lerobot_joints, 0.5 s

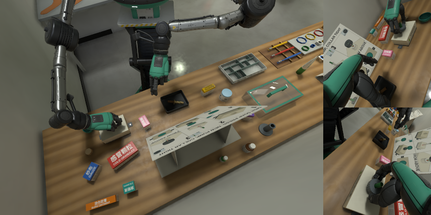R joints 56 21 -52 41 87 -87 -102, 523 -165 882, 0 -1 -100, -35 94 -1, 42, tips 15 19 125, 24 76 126, 7 76 125, -10 40 66, -21 40 59. L joints 65 46 -94 133 26 -80 82, 350 53 968, -2 1 -100, -98 19 2, 96, tips 15 13 123, 24 -106 124, 7 -106 125, -10 -40 66, -22 -39 59. Torso joints 377. Base. Camera 764 99 1517, -46 -4 -89, 0 100 -4
{"right_j1.pos": 56.2, "right_j2.pos": 20.6, "right_j3.pos": -51.8, "right_j4.pos": 40.6, "right_j5.pos": 87.5, "right_j6.pos": -86.6, "right_j7.pos": -102.2, "right_grip.pos": 44, "right_thumb_x.pos": 15.2, "right_thumb_y.pos": 18.5, "right_thumb_z.pos": 124.5, "right_index_x.pos": 23.9, "right_index_y.pos": 75.6, "right_index_z.pos": 125.5, "right_middle_x.pos": 6.7, "right_middle_y.pos": 75.6, "right_middle_z.pos": 125.1, "right_ring_x.pos": -9.6, "right_ring_y.pos": 40.3, "right_ring_z.pos": 66.0, "right_little_x.pos": -21.4, "right_little_y.pos": 39.5, "right_little_z.pos": 59.4, "left_j1.pos": 65.0, "left_j2.pos": 46.0, "left_j3.pos": -93.6, "left_j4.pos": 132.6, "left_j5.pos": 25.5, "left_j6.pos": -79.8, "left_j7.pos": 81.9, "left_grip.pos": 100, "left_thumb_x.pos": 14.8, "left_thumb_y.pos": 12.5, "left_thumb_z.pos": 122.8, "left_index_x.pos": 23.7, "left_index_y.pos": -105.6, "left_index_z.pos": 124.3, "left_middle_x.pos": 6.7, "left_middle_y.pos": -106.1, "left_middle_z.pos": 125.4, "left_ring_x.pos": -10.2, "left_ring_y.pos": -40.2, "left_ring_z.pos": 66.1, "left_little_x.pos": -21.7, "left_little_y.pos": -38.8, "left_little_z.pos": 59.4, "t1.pos": 377.1, "forward.pos": 0.0, "left.pos": 0.0, "turn_left.pos": 0.0}

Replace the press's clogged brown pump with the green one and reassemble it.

{"right_j1.pos": 50.0, "right_j2.pos": 26.8, "right_j3.pos": -48.7, "right_j4.pos": 53.6, "right_j5.pos": 86.8, "right_j6.pos": -78.4, "right_j7.pos": -86.3, "right_grip.pos": 21, "right_thumb_x.pos": 16.7, "right_thumb_y.pos": 41.0, "right_thumb_z.pos": 118.9, "right_index_x.pos": 22.8, "right_index_y.pos": 64.1, "right_index_z.pos": 123.6, "right_middle_x.pos": 5.9, "right_middle_y.pos": 65.0, "right_middle_z.pos": 122.7, "right_ring_x.pos": -9.9, "right_ring_y.pos": 40.2, "right_ring_z.pos": 63.4, "right_little_x.pos": -20.6, "right_little_y.pos": 38.8, "right_little_z.pos": 57.4, "left_j1.pos": 65.0, "left_j2.pos": 45.8, "left_j3.pos": -93.6, "left_j4.pos": 132.6, "left_j5.pos": 25.5, "left_j6.pos": -80.0, "left_j7.pos": 82.0, "left_grip.pos": 100, "left_thumb_x.pos": 14.9, "left_thumb_y.pos": 12.5, "left_thumb_z.pos": 122.8, "left_index_x.pos": 23.7, "left_index_y.pos": -105.2, "left_index_z.pos": 124.4, "left_middle_x.pos": 6.6, "left_middle_y.pos": -105.4, "left_middle_z.pos": 125.3, "left_ring_x.pos": -10.2, "left_ring_y.pos": -40.2, "left_ring_z.pos": 66.0, "left_little_x.pos": -21.5, "left_little_y.pos": -39.2, "left_little_z.pos": 59.3, "t1.pos": 377.1, "forward.pos": 0.0, "left.pos": 0.0, "turn_left.pos": 0.0}
